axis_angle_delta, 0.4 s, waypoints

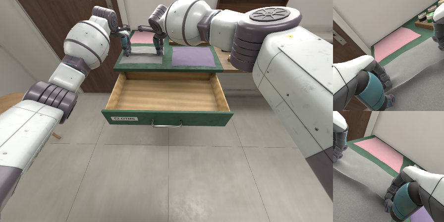R 1052 64 818, 3 1 -100, 100 -1 3, 0, tips 23 54 146, 29 72 151, 6 78 151. L 1057 273 820, 3 -1 -100, -100 0 -3, 23, tips 22 -39 152, 30 -80 154, 6 -85 154. Base. Camera 252 1 1223, 62 1 -79, 2 -100 0

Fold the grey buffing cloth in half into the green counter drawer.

right position: 0.1 0.0 -0.3; rotation: 0.11 -0.80 0.59 0.6; gripper: 4.5; thumb: -0.2 -3.1 0.8; index: 0.1 1.9 0.5; middle: 0.0 0.7 0.3
left position: 0.0 0.1 -0.6; rotation: 0.71 0.65 0.28 0.1; gripper: 3.3; thumb: -0.1 0.8 0.2; index: 0.0 -0.5 0.1; middle: 0.0 0.1 0.1
base: 0.1 0.0 0.0
